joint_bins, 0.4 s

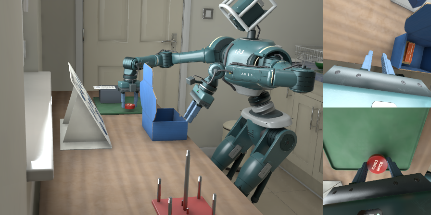R joints 76 40 -76 81 -102 93 -59, 539 -246 838, 0 -1 -100, -99 -13 0, 54. L joints 97 78 -94 115 84 -65 34, 474 329 928, 43 -17 -89, -12 -98 13, 26. Torso joints 320. Base. Camera 1149 1816 1376, -34 -91 -25, -94 34 4

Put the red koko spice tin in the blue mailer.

130 129 129 130 129 131 129 105 128 128 128 128 128 128 128 60 128 128 128 128
